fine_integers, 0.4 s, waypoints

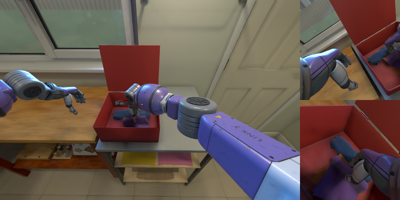R 517 93 903, -31 -9 -95, 91 26 -33, 17, tips 15 31 124, 21 63 125, 4 63 125, -13 63 121. L 472 340 1055, 0 -8 -100, -100 1 0, 60, tips 15 -10 124, 21 -85 126, 4 -84 125, -13 -85 121. Base. Head 0 42. Camera 85 0 1442, 74 0 -67, 0 -100 0
51700,9315,90333,-17540,-23330,3924,1698,1487,3077,12418,2106,6280,12519,385,6270,12514,-1252,6331,12139,47216,34022,105548,21719,-21873,916,5985,1490,-955,12439,2093,-8464,12579,389,-8416,12519,-1266,-8515,12132,0,0,0,-9,7312

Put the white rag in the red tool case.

51978,9323,91410,-17754,-23398,3606,2820,1482,2486,12423,2107,6870,12525,384,6891,12517,-1251,6932,12152,47215,34028,105543,21719,-21873,916,5983,1507,-908,12440,2087,-8445,12578,385,-8397,12516,-1269,-8496,12131,20,-14,0,-10,7310
